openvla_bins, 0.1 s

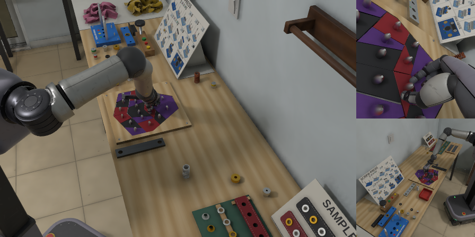R -113 -39 1486, -3 73 68, 28 -65 71, 9, tips 12 24 105, 13 55 106, 6 37 59, -8 34 53. Base. Camera 1002, -1 -73 -68

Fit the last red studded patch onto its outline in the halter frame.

128 128 128 128 128 128 31 128 128 128 128 128 128 128 128 129 128 128 129 128 128 128
